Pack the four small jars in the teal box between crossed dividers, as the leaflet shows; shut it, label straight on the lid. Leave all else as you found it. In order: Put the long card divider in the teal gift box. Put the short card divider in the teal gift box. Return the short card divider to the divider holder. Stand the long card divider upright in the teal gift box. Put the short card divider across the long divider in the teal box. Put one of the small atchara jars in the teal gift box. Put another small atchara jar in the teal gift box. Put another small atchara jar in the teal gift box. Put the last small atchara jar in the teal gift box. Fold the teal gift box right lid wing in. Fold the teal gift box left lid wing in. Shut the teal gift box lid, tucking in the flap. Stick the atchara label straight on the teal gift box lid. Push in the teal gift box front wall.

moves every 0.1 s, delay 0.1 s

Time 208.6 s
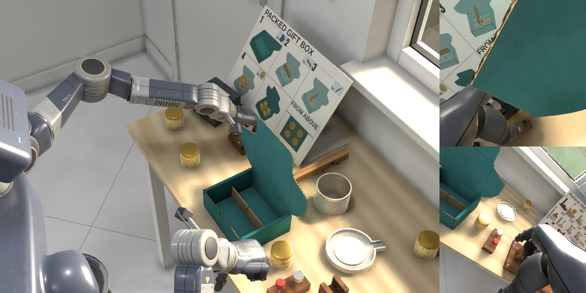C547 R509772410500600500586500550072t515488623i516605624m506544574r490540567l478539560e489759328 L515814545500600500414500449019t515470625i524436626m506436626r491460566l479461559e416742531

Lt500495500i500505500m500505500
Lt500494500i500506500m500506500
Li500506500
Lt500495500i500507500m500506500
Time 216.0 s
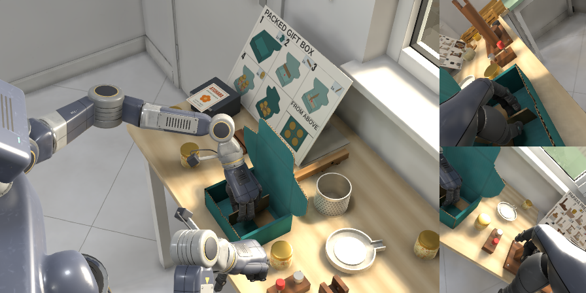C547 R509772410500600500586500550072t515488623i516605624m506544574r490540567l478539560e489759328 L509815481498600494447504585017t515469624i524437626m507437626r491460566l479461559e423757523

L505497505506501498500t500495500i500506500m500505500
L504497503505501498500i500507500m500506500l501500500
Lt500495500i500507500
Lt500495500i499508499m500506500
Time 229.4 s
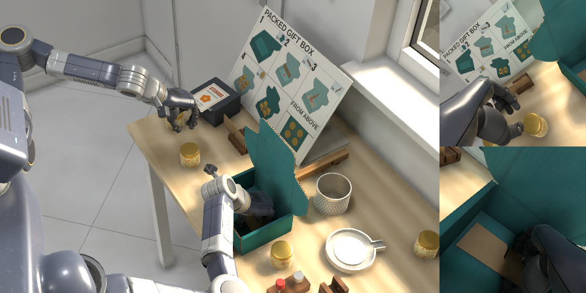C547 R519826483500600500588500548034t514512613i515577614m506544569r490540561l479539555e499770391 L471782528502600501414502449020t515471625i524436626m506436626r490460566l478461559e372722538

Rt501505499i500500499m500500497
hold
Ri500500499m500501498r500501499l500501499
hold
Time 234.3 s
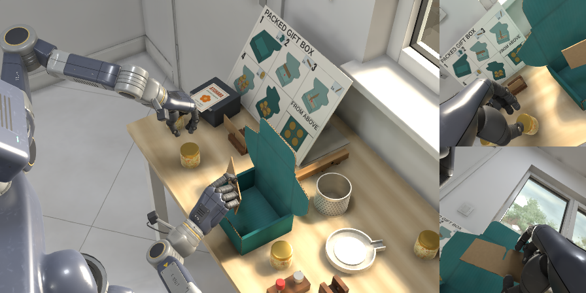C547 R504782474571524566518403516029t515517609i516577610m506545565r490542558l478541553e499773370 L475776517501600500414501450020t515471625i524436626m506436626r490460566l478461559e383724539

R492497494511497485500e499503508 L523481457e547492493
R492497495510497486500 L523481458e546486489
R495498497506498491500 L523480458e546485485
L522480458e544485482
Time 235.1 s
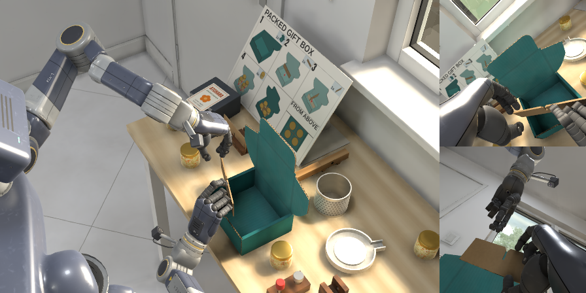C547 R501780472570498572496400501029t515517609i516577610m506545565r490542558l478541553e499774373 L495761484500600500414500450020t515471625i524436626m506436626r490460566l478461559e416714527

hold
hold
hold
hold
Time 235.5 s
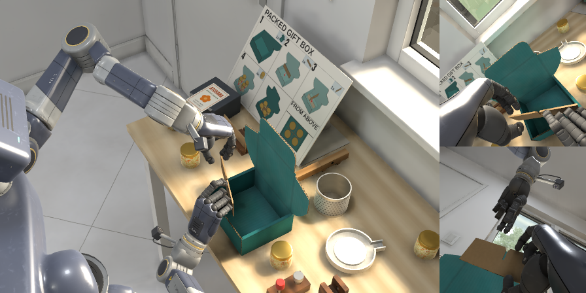C547 R501780473570498572496400501029t515517609i516577610m506545565r490542558l478541553e498774373 L496760482500600500414500450020t515471625i524436626m506436626r490460566l478461559e418714526

hold
L499500500
hold
hold
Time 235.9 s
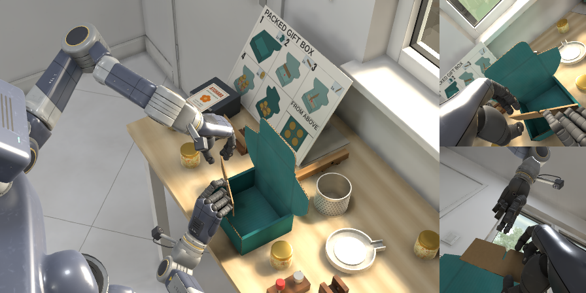C547 R501780472570498572496400501029t515517609i516577610m506545565r490542558l478541553e498774373 L496760482500600500414500450020t515471625i524436626m506436626r490460566l478461559e418714526

hold
L502506499501508500500t500499500i500501500m500501500
L505513498501515500500
R499500500 L506516498501518499500
L506515498502518499500
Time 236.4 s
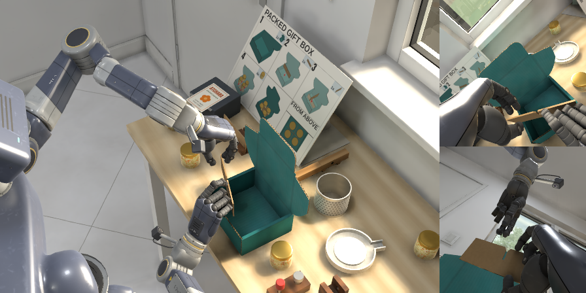C547 R501780472570498572496400501029t515517609i516577610m506545565r490542558l478541553e499774373 L497764482500600501407501463018t515470625i524437626m506436626r490460566l478461559e417719528

L505516498501514499500e496512505
L503517498501510499500
L501517499
L500516500
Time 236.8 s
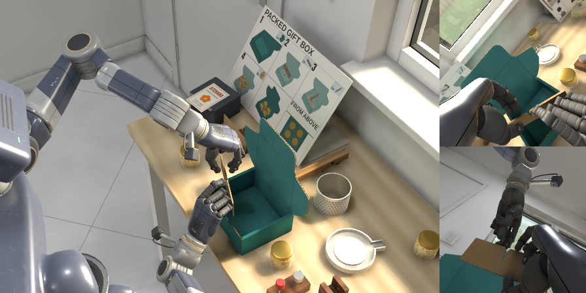C547 R501780472570498572496400501029t515517609i516577610m506545565r490542558l478541553e498774373 L500770481502600503402502480018t515470625i524437626m506437626r490460566l478461559e416722530

L500509500
hold
hold
L498499499500501500500t500495500i500506500m500505500
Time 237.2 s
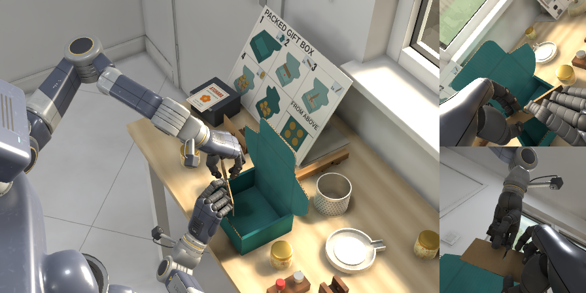C547 R501780472570498572496400501029t515517609i516577610m506545565r490542558l478541553e498774373 L500775481502600503402502481018t515470625i524437626m506437626r490460566l478461559e416725530

Lm500506500
L499500500t500495500i500507500m500506500
Lt500495500i500507500m500506500
Lt500495500i500507500m500506500
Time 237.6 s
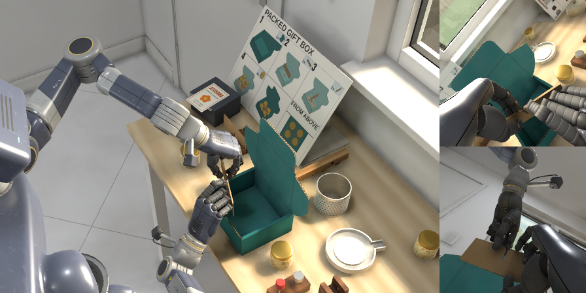C547 R501780472570498572496400501029t515517609i516577610m506545565r490542558l478541553e498774373 L500775481502600503402502482007t515465625i524443626m506442626r490460566l478461559e416725530

Lt500495500m500506499
Lt500499499m500502499
Lt500494498i499505498m500502498r500500499
Lt501492497i498506498r500500497l501500497
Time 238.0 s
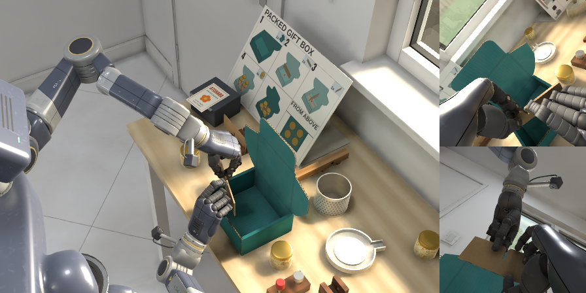C547 R501780472570498572496400501029t515517609i516577610m506545565r490542558l478541553e498774373 L500775481502600503402502482000t515463625i524447626m506448625r490460566l478461559e416725530

Li499505498m500502499
Lt500491497i498506498m499503499r500500497
Rt499501500 Lr500500497l500500498
Rt500501500i500499500 Ll500500498
Rt500499501i500501501
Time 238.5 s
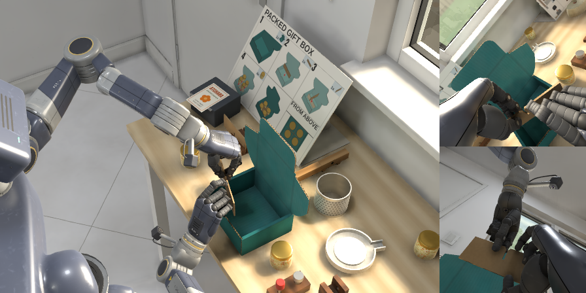C547 R501780472570498572496400501029t515517609i516577610m506545565r490542558l478541553e498774373 L500775481502600503402502482000t515462624i524447626m506448625r490460562l479461556e416725530

Rt499498504i500502504 Lt501492498m500503499r500500497l500499498
Rt499497506i500504506
Rt500497507i500504507
Rt501493509i500507509m500499504r500500502l500499502 Lr500499499l500499499
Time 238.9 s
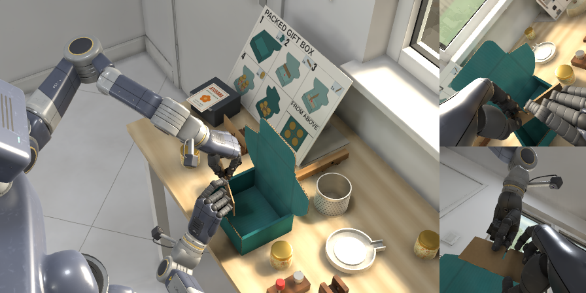C547 R501780472570498572496400501033t514515613i516579614m506545565r490542558l478541553e498774373 L500775481502600503402502482000t515462625i524448626m506448625r490460559l478460554e416725530

Rt501493506i500506506m500500506l500499504
Rm500500506r500499506l500499503
Rt499497501i499502501m500500505 Li499505498r500499499
R498499498t500498500i500501500m500499504r500499504l500500502
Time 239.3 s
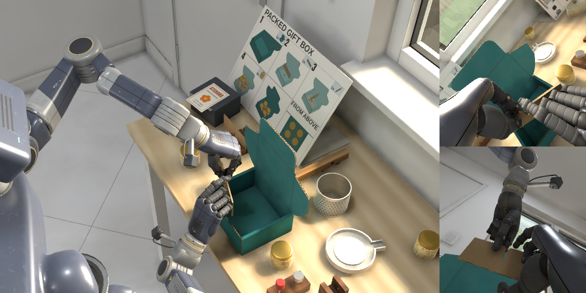C547 R501780472570498572496400501044t515507621i515587622m506545571r490541562l478540556e498774373 L500775481502600503402502482000t515462625i524448626m506448625r490459558l478459553e416725530

R492499492r500499503
R485500485r500500502
R482501481t499499500r500500502l501500502e494509485 L499499499
R482500482t499500500e490513482
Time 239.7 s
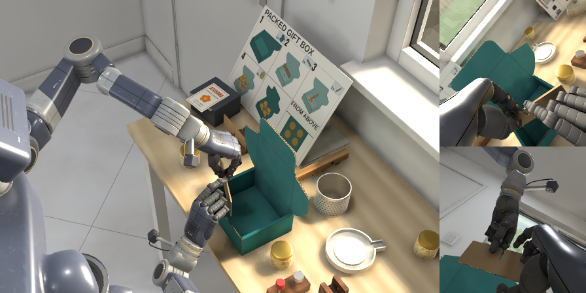C547 R497780468570498572496400501045t515506621i515588622m506544574r490540565l478540558e497776369 L500775481502600503402502482000t515462625i524448626m506448625r490458558l478459553e415725530

R489499489t499500500e493508488
R496499496501500500500t501500500l501499501
Rt501500500
hold
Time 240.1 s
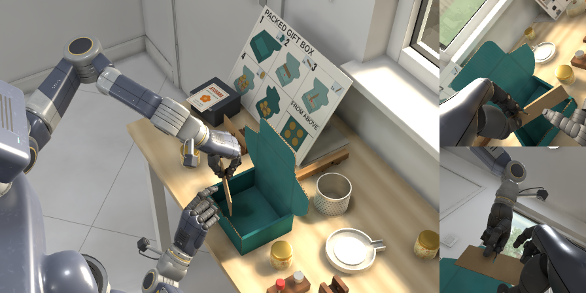C547 R493780464570498572496400500045t514506621i515588622m506544574r490540566l479540559e495778366 L500775481502600503402502482000t515462625i524448626m506448625r490458558l478459553e416725530

hold
Rt499500500
R499500500
hold
Rt501500500
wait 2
Rt499500500e495506494 Lt501493498i499504499
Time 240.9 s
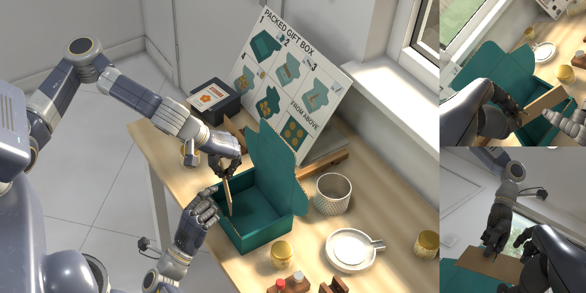C547 R494781465570498572496400500045t515506621i515588622m506544574r490540567l479539560e495778366 L500775481502600503402502482000t515462625i524448626m506448625r490458558l478459553e416725530

Re484517483 Lt501494498i499503499r499500501
R498499499e476524478 Lt501495499m500502499l501501501
Rt500499500e471526478 Lr500500502l501501502
Re469525480 Lt501496499r500500502
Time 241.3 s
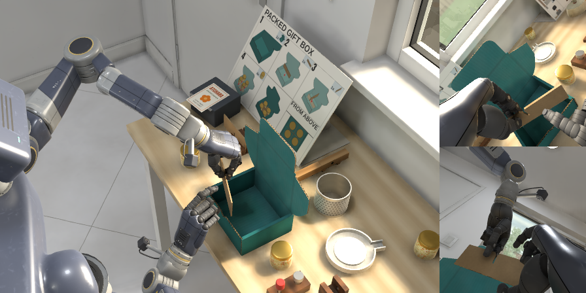C547 R493780464570498571497400500045t514506621i515588622m506544574r490540567l479539560e489784360 L500775481502600503402502482000t515462625i524448626m506448625r490458558l478459553e416725530

Re467523483 Lr500500502l500500502
Rt499500500e466521486 Lr500501502
Re465520489 Ll500501502
Re465518492 Li500502499
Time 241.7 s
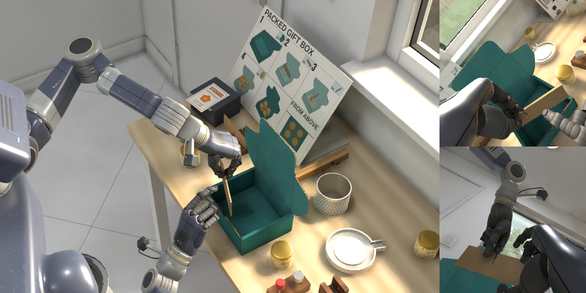C547 R493780464570498571496400500046t514505621i515588622m506544574r490540567l479539560e475795352 L500775481502600503402502482000t515463625i524448626m506448625r490459561l479460555e416725530

R500500498499500500500e468514493 L500500500500499500500r500500501
R504499491495499504500e482502483 L505509503500495500500
R508497482490498509500e497489470 L510519507499491500500t500496499m500501499r500500501
R510497477487498512500 L513523508499489500500i499503499
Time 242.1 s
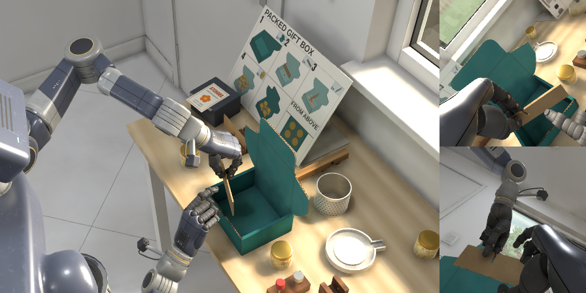C547 R494780463570502572499400504045t514505621i515588622m506544574r490540567l479539560e462800347 L501777482502600503402502479000t515462625i525448626m506448625r490459562l478461556e417726530

R509497477486498512500 L513524509499489500500
R509496477486498512500 L513524509499489500500e511511494
R509496478486498512500 L513524510499489500500e512510492
R509497478486498512500 L512524509500489501500
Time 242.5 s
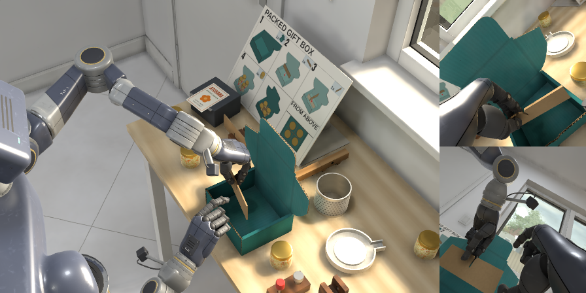C547 R499780453565529570516404524045t513505621i515588622m506544574r490540567l479539560e462792332 L507787486501600501407501463000t515462625i524448626m506447625r490460563l478461557e421731528

R510497478487498512500 L512522509500489500500
R510497478487498512500 L507514506500493500500
R509497478486498512500e524456477 L502505502
R509497479486499512500e529446479
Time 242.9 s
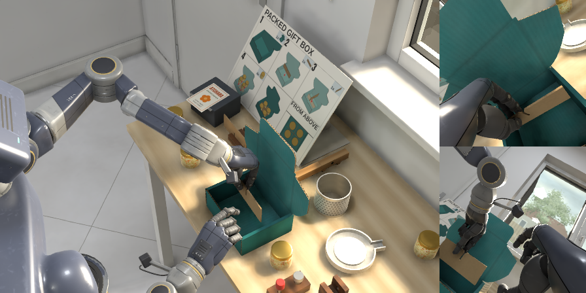C547 R503780443555554564531416544045t513505621i515588622m506544574r490540567l479539560e463780321 L512797490499600500413500450000t515462625i524448626m506447625r490460563l478461557e426736524

R509497479486499512500e530434483
R510498479486498512500e526422487
R510498480486498512500e520415493
R510498480487499512500e512411501
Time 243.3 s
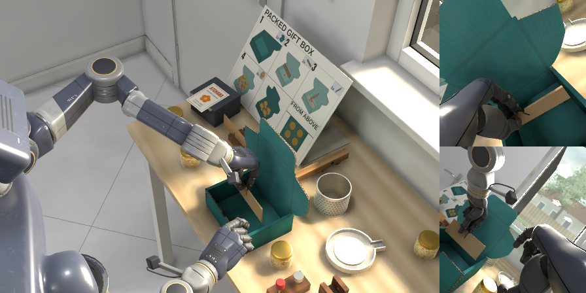C547 R508780432540577549544436563045t513505621i515588622m506544574r490540567l479539560e477742312 L512797490499600500413500450000t515462625i524448626m506447625r490460563l478461557e426736524

R510498480487499512500e503413508
R507497486491499508500e498440510
R502497495496500503500
hold
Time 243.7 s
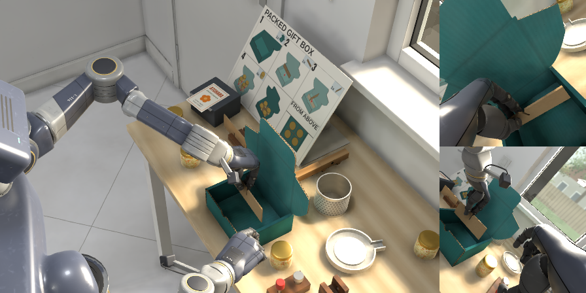C547 R511780425528589537551454573045t513505621i515588622m506544574r490540567l479539560e477717315 L512797490499600500413500450000t515462625i524448626m506447625r490460563l478461557e426736524

hold
L502512500502497500500
R499500499 L504525501504495500500
L503530501503497500500e510513491
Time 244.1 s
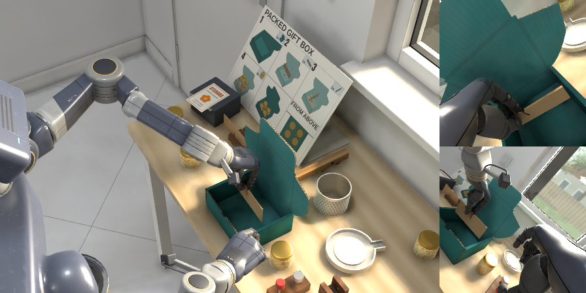C547 R511780425528589537551454573045t513505621i515588622m506544574r490540567l479539560e477716315 L512799490499600502414500449000t515462625i524448626m506447625r490460563l478461557e427737524

L501527501502498500500e506511494
L499525500e503512496
L499522500e503512496
L499516500
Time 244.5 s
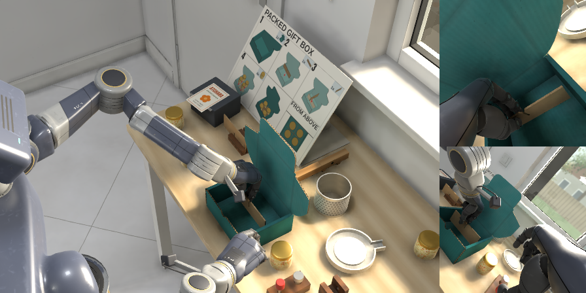C547 R512780425528589537551454573045t513505621i515588622m506544574r490540567l479539560e477717315 L513811490499600505416501445000t515462625i524448626m506447625r490460563l478461557e430743521

L498510500
L499504500
Lt501497499i499502499
Lt500499500i500501500m500501500
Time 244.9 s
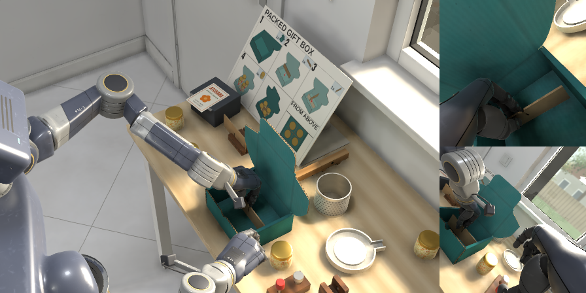C547 R511780425528589537551454573045t513505621i515588622m506544574r490540567l479539560e477716315 L514816490499600505416502445000t515462625i524448626m506447625r490460563l478461557e431745520

Lt500501500i500499500m500499500
Lt500502500i500497500m500497500
Lt500503500i500495500m500496500
Lt500504500i500495500m500495500
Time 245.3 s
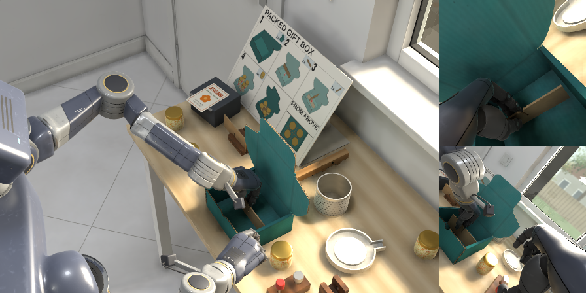C547 R512780425528589537551454573045t513505621i515588622m506544574r490540567l479539560e477717315 L514816490499600505416502445002t514464625i524447626m506446625r490460563l478461557e431746520

Lt500505500i500491500m500493500r500500502l500500501
Ll500500502
Lt501502499i500495500r500500502
Lr500500502
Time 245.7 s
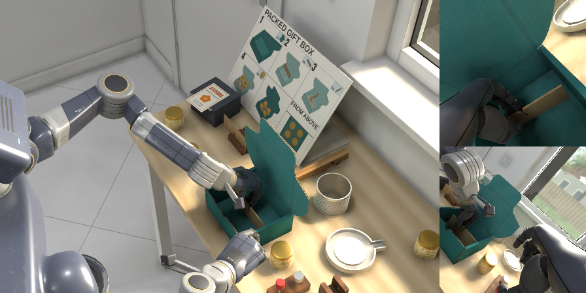C547 R511780425528589537551454573045t513505621i515588622m506544574r490540567l479539560e477716315 L514816490499600505416502445015t514469625i524439625m506439625r490460564l478461557e431746520

Ll501500501
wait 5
L498499501
hold
hold
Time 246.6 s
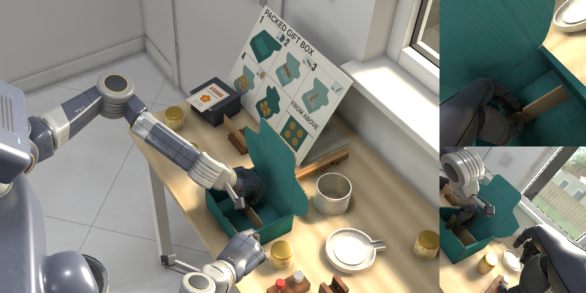C547 R511780425528589537551454573045t513505621i515588622m506544574r490540567l479539560e477716315 L513816490499600505416502445017t515469624i524437626m506438625r490460566l479461559e430745520

hold
L499481500
L498464501e497481505
L492460510e491476510
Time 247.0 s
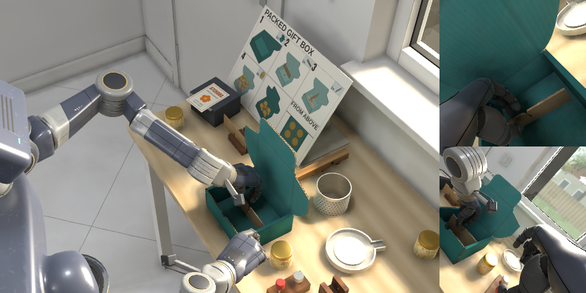C547 R512780425528589537551454573045t513505621i515588622m506544574r490540567l479539560e477716315 L514811490499600505416502445017t515469624i524437626m506438625r490460566l479461559e430744521

L485466519
L478474530
L473480537e464489523
L472485541e459489523
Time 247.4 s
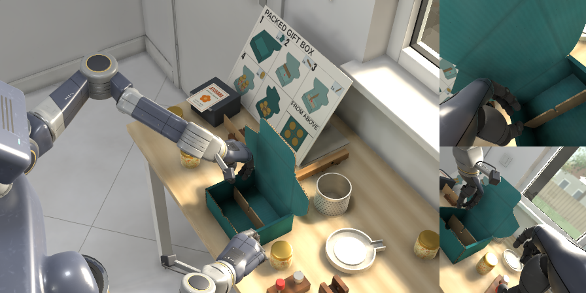C547 R512780425528589537551454573045t513505621i515588622m506544574r490540567l479539560e477716315 L506797500499600505416502445017t515469624i524437626m506438625r490460566l479461559e422736527

L473488542e458492520
L474493544e459494516
L476497545e460497513
L477499546e462500510
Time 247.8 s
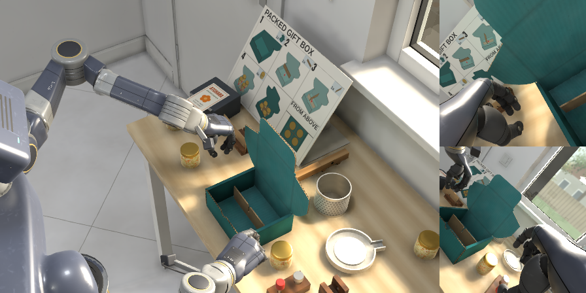C547 R511780425528589537551454573045t513505621i515588622m506544574r490540567l479539560e477717315 L494793521499600505416502445017t515469624i524437626m506438625r490460566l479461559e400732537

L480500546m500499500e467501507
L492504545499501500500
L508508543
L525512535498501500500
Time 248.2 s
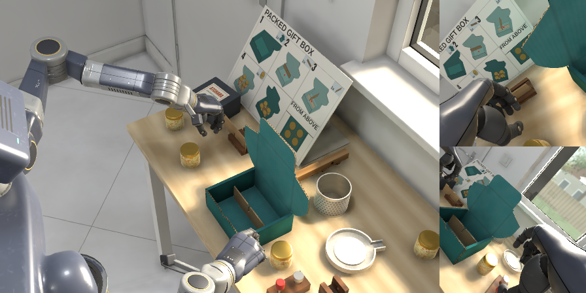C547 R511780425528589537551454573045t513505621i515588622m506544574r490540567l479539560e477716315 L490794539499600504416501446017t515469624i524437626m506437625r490460566l479461559e391733539

L537514527498501499500e531513494
L542515522498502499500e539514489
L540513520498502499500e540516487
L524509511e526510490
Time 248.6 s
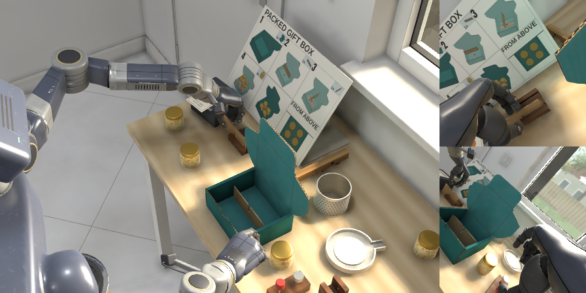C547 R512779425528589537551454573045t513505621i515588622m506544574r490540567l479539560e477716315 L505801551499600500414499448017t515469624i524437626m506437625r490460566l479461559e402739536

L507503503
hold
hold
hold
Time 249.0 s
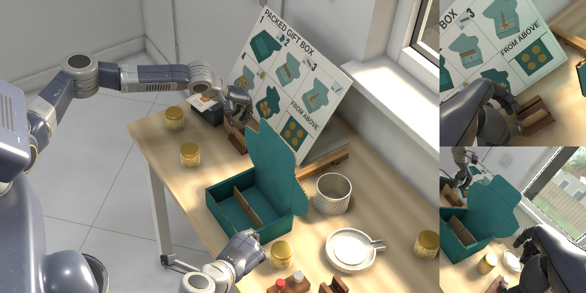C547 R511780425528589537551454573045t513505621i515588622m506544574r490540567l479539560e477717315 L509802554500600500414500449017t515469624i524437626m506437625r490460566l479461559e408741534

hold
L501500499
L501499498
L500499498
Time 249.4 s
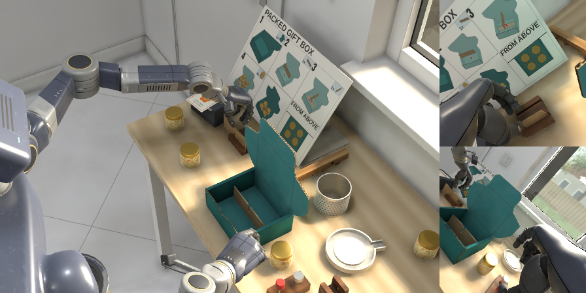C547 R511780425528589537551454573045t513505621i515588622m506544574r490540567l479539560e477717315 L510802553500600500414500449017t515469624i524437626m506437625r490460566l479461559e409741534

hold
hold
L499513500
L499526500
L499529499
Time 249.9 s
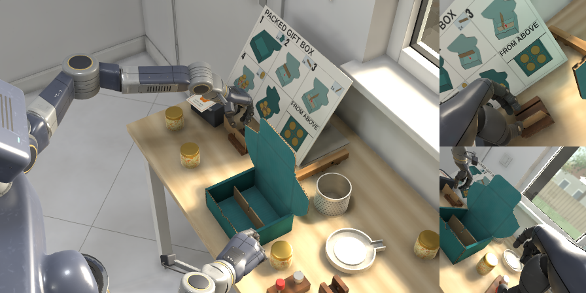C547 R511780425528589537551454573045t513505621i515588622m506544574r490540567l479539560e477717315 L510806553500600500414500449017t515469624i524437626m506437625r490460566l479461559e409745533

L498523500
L498512500
hold
L499499499
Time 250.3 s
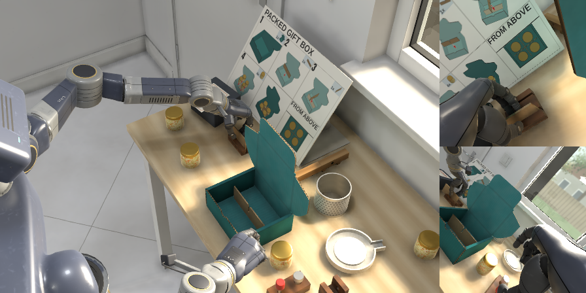C547 R511780425528589537551454573045t513505621i515588622m506544574r490540567l479539560e477717315 L510815553500600500414500449017t515469624i524437626m506437625r490460566l479461559e410748533

Lt500497500i500505500m500504500
Lt500496500i500506500m500505500
Li500506500
Lt500497500i499506499m500505500
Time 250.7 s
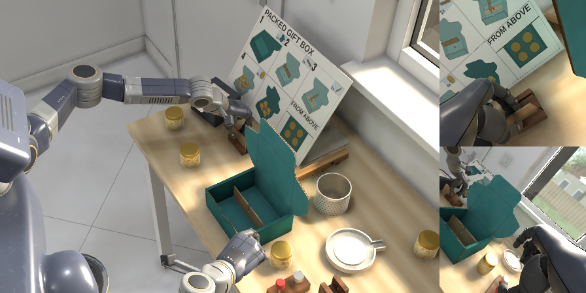C547 R511780425528589537551454573045t513505621i515588622m506544574r490540567l479539560e477717315 L510815553500600500414500449011t515466624i524442626m506440625r490460566l479461559e410748533

Lt500497500i499506500m500505500
Lt500497500i500506500m500505500
Lt500497500i500504500m500505500
Lt500496500i500501499m500504500
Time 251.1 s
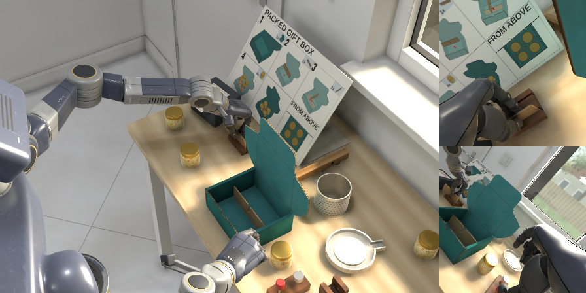C547 R511780425528589537551454573045t513505621i515588622m506544574r490540567l479539560e477717315 L510814553500600500414500449002t515463624i524447626m506446625r490460566l479461559e410748533

Lt500499500i499504499m500501500
Lt500495498i499506498m500502498r500500498l500500499
Lt500494498r500500497l500500497
Lt500492498i498507498m500504498
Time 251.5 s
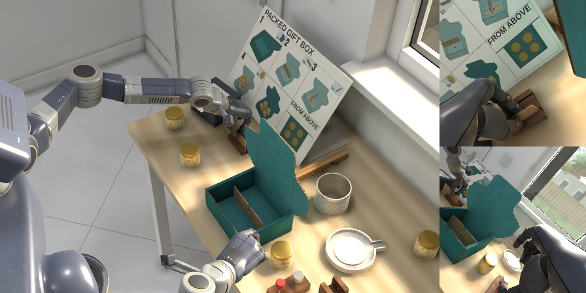C547 R511780425528589537551454573045t513505621i515588622m506544574r490540567l479539560e477717315 L510814553500600500414500449000t515463624i525448626m506447625r490460565l479461558e410748533

Lr500500497
Lr500500497l501499498
Lt501493498l501499498
L499497500r500500497l500499498
L499481500e501487502
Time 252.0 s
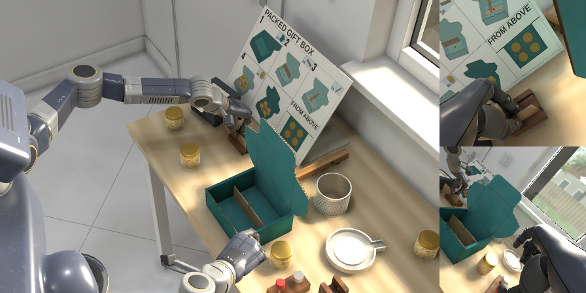C547 R511780425528589537551454573045t513505621i515588622m506544574r490540567l479539560e477717315 L510814553500600500414500449000t515462624i524448626m507448625r490460561l479460555e410748533

L498464499500501500500r500499498l500500498
L491460495500505500500
L483467490500510500500
L477479487500515500500r499499499l500499499
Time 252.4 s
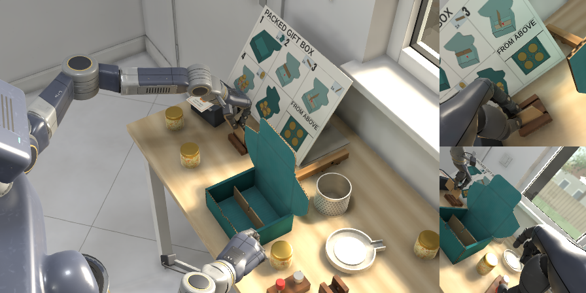C547 R511780425528589537551454573045t513505621i515588622m506544574r490540567l479539560e476716315 L508801552500600500412500453000t515462625i524449626m507448625r490459559l479460553e404741536

L473488486500517500500e470499508
L471493484499518500500e470500507
L471494484499519500500
L471494484500519500500
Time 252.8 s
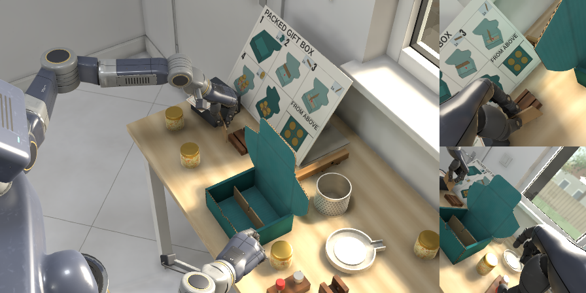C547 R511780425528589537551454573045t513505621i515588622m506544574r490540567l479539560e477717315 L498796546500600500404500474000t515462625i524449626m507448625r490458558l478459552e394740538

L472493483500518500500
L474494482499518500500
L478494481499518500500e485504500
L485496478500518501500
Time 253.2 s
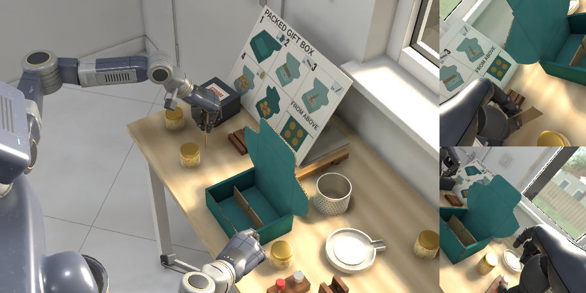C547 R511780425528589537551454573045t513505621i515588622m506544574r490540567l479539560e476716315 L486793539501600500400501501000t515462625i524449626m507448625r490458558l478459552e382744539

L494497475500519501500
L505498470499519500500
L514499467499518500500e525505498
L518500465500518500500e531502497
